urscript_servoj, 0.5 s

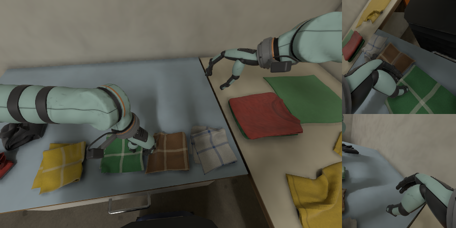R joints 139 89 -124 118 134 -25 10, 527 -170 299, -5 38 -92, 82 54 17, 43, tips 13 11 104, 18 67 105, 3 67 105. L joints 93 55 -74 127 109 -80 19, 386 64 154, 3 32 -95, 9 94 32, 18, tips 13 -24 105, 18 -55 105, 3 -54 105. Torso joints 127. Base. Head -5 38. Camera 227 -8 566, 57 -7 -82, -8 -100 2
servoj([2.4316, 1.5507, -2.1693, 2.0631, 2.3410, -0.4402, 0.1681]) # right
rq_move(119) # right
set_thumb([0.013, 0.011, 0.104]) # right
set_index([0.018, 0.067, 0.105]) # right
set_middle([0.003, 0.067, 0.105]) # right
servoj([1.6230, 0.9630, -1.3001, 2.2239, 1.9072, -1.3922, 0.3379]) # left
rq_move(199) # left
set_thumb([0.013, -0.024, 0.105]) # left
set_index([0.018, -0.055, 0.105]) # left
set_middle([0.003, -0.054, 0.105]) # left
set_torso([0.127])
set_base([0.000, 0.000, 0.0000])
set_head([-0.0870, 0.6644])

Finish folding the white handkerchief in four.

rq_move(117) # right
servoj([1.5141, 1.0157, -1.2140, 2.2454, 1.8638, -1.2594, 0.2208]) # left
rq_move(167) # left
set_thumb([0.013, -0.019, 0.104]) # left
set_index([0.018, -0.060, 0.105]) # left
set_middle([0.003, -0.060, 0.105]) # left
set_base([0.000, 0.000, -0.0002])
